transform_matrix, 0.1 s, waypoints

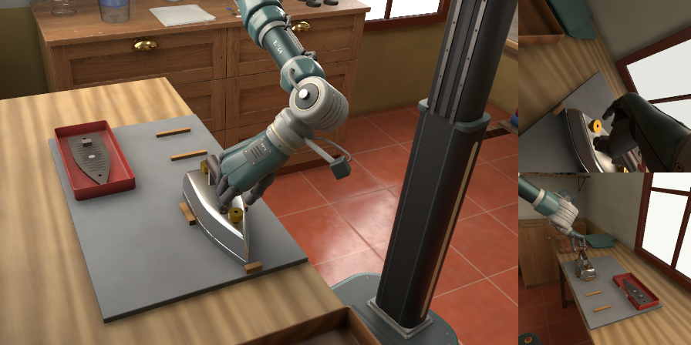R 518 19 110, -1 -37 -93, 100 -3 0, 22, tips 15 21 124, 15 72 125, 7 43 74, -10 40 66, -22 39 60. Base. Camera 946 622 669, -51 -66 -55, -81 59 5
matrix: 0.027 1.000 -0.011 0.518 0.929 -0.029 -0.369 0.019 -0.369 0.000 -0.930 0.110; gripper: 0.022; thumb: 0.015 0.021 0.124; index: 0.015 0.072 0.125; middle: 0.007 0.043 0.074; ring: -0.010 0.040 0.066; little: -0.022 0.039 0.060
base: 0.000 0.000 0.000

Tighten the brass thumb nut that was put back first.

matrix: 0.022 1.000 -0.007 0.517 0.928 -0.023 -0.373 0.017 -0.373 0.002 -0.928 0.128; thumb: 0.015 0.022 0.124; index: 0.015 0.072 0.126; middle: 0.007 0.044 0.073; little: -0.021 0.039 0.060
base: 0.000 0.000 -0.001
